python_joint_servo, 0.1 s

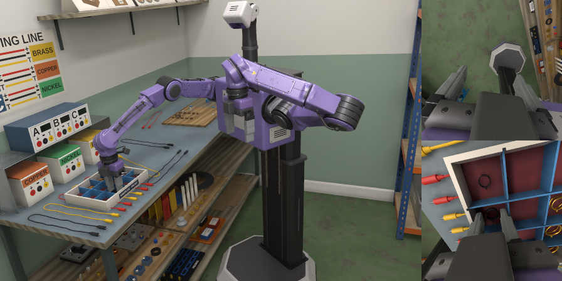R joints 111 -14 -4 50 30 -71 -8, 647 -139 34, 0 0 -100, 56 -83 0, 34. L joints 152 77 66 130 0 -141 111, 318 280 301, 0 0 -100, 0 -100 0, 94. Torso joints 711. Base. Camera 930 1161 714, -46 -81 -37, -85 52 -8
right.servo_j([1.940, -0.245, -0.073, 0.880, 0.518, -1.245, -0.137])
right.gripper.move(0.034)
left.servo_j([2.651, 1.347, 1.160, 2.263, -0.007, -2.469, 1.936])
left.gripper.move(0.094)
torso.move(0.711)
base.move(0.000, 0.000, 0.000)

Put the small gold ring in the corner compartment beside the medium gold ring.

right.servo_j([2.055, -0.235, -0.061, 0.985, 0.530, -1.258, -0.127])
left.servo_j([2.652, 1.346, 1.160, 2.264, -0.007, -2.469, 1.937])
